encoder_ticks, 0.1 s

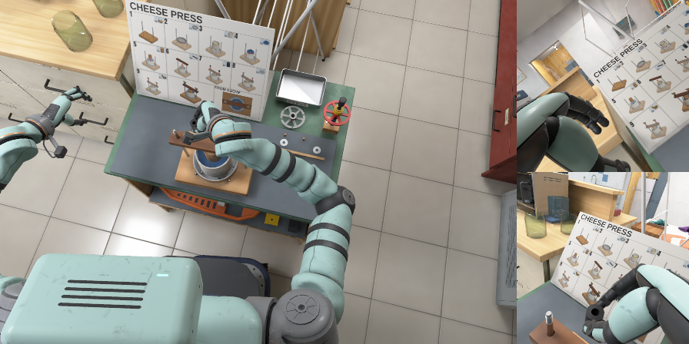R joints 58 28 -36 114 68 -99 110, 494 27 256, -1 55 -83, 100 2 0, 7, tips 13 24 104, 13 51 105, 5 37 54. L joints 18 71 -12 111 70 -39 36, 536 333 205, 37 -27 -89, -89 16 -42, 46, tips 13 -10 105, 18 -69 106, 3 -69 105. Torso joints 258. Base. Camera 132 -151 1069, 29 2 -96, 6 -100 0
2704,2365,1635,3342,2827,919,3297,7,13,24,104,13,51,105,5,37,54,2248,2859,1914,3305,2841,1606,2462,46,13,-10,105,18,-69,106,3,-69,105,258,0,0,2048

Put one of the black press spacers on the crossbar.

2750,2319,1615,3313,2841,918,3294,0,13,31,103,14,44,103,5,37,54,2248,2859,1914,3306,2841,1605,2463,46,13,-9,105,18,-69,106,3,-69,105,258,0,0,2048
